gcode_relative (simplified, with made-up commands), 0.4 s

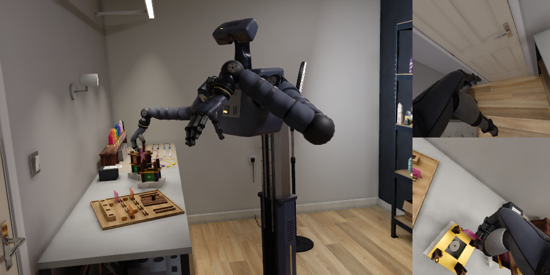R 215 -792 214, -24 12 -96, 82 -51 -26, 1, tips 15 35 125, 20 51 122, 5 50 121, -13 68 122, -28 70 110. L 457 319 435, 0 0 -100, -100 0 0, 96, tips 15 12 123, 21 -106 124, 4 -106 125, -13 -107 122, -28 -104 102. Base. Camera 1071 1307 625, -52 -84 -16, -84 54 -6

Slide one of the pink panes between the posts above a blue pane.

T1 G91 G1 X0.6 Y0.1 Z-12.6 A0.0 B0.0 C0.0 S0.0
